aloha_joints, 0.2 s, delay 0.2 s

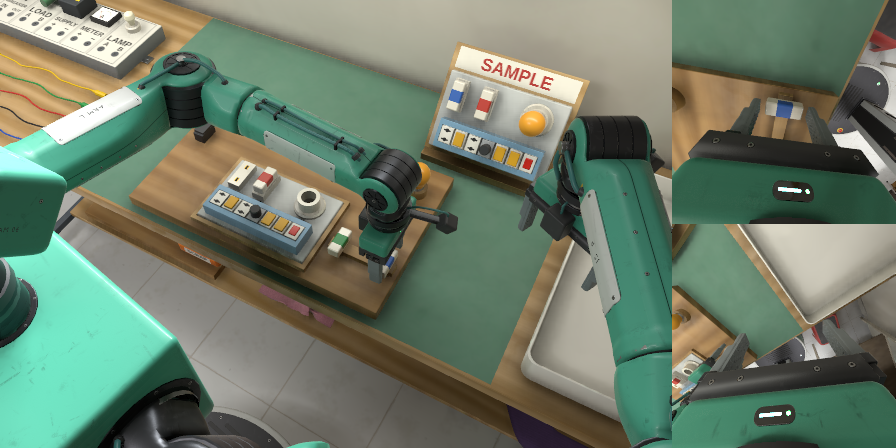R joints 111 56 -104 95 -78 92 -126, 604 -361 219, 0 1 -100, -28 -96 -1, 110. L joints 83 2 -91 86 83 -89 5, 530 -125 60, 1 1 -100, -98 -18 -1, 68. Torso joints 566. Camera 68 -448 942, 43 40 -81, 64 -77 -4
[1.456, 0.027, -1.580, 1.499, 1.443, -1.555, 0.087, 0.62, 1.944, 0.978, -1.821, 1.659, -1.359, 1.610, -2.201, 1.00, 0.566]

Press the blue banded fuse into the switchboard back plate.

[1.446, 0.028, -1.587, 1.499, 1.434, -1.547, 0.088, 0.62, 1.944, 0.979, -1.821, 1.659, -1.359, 1.610, -2.200, 1.00, 0.567]
